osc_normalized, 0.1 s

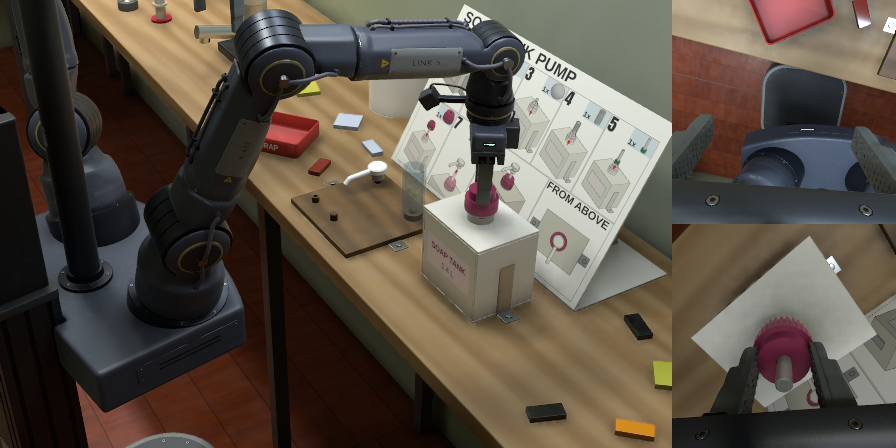R 430 -447 186, -1 0 -100, 69 73 0, 39. L 351 138 298, 0 0 -100, 0 -100 0, 110. Base. Camera -569 -1365 1024, 51 65 -56, 78 -62 -1

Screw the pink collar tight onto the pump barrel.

[-0.002, 0.002, -0.014, -0.001, -0.005, -0.140, 0.37, 0.000, 0.000, 0.000, 0.000, 0.000, 0.000, -1.00, 0.000, 0.000, 0.000]
